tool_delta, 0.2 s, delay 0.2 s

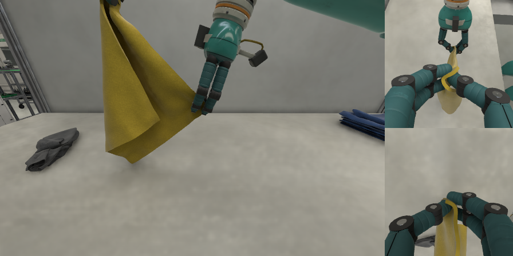R 17 81 281, -30 96 0, 1 0 -100, 0, tips 0 -4 142, 12 6 144, -12 7 145. L -130 -97 290, 68 74 3, 1 2 -100, 0, tips 0 6 143, 12 -4 144, -12 -8 145. Base. Head 0 25. Camera 1058, 0 42 91, 100 0 0

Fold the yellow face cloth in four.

R507506472500486500500t500523486i500481490m500480490 L493505511499503499500t500477485i500516491m500522489 B500500500
